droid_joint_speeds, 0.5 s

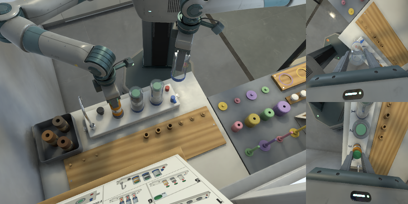R joints 103 43 -95 114 100 -90 138, 547 -202 157, 0 0 -100, 93 38 0, 33. L joints 127 24 -99 117 -58 82 164, 444 49 285, 1 0 -100, 97 -24 1, 58. Torso joints 594. Base. Camera 933 -56 964, -43 1 -90, -1 100 1

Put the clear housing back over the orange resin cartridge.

[0.01, 0.00, 0.01, -0.01, 0.02, -0.01, 0.00, 0.60, 0.00, 0.00, 0.00, 0.00, 0.00, 0.00, 0.00, 0.64, 0.000, 0.000, 0.000, 0.000]
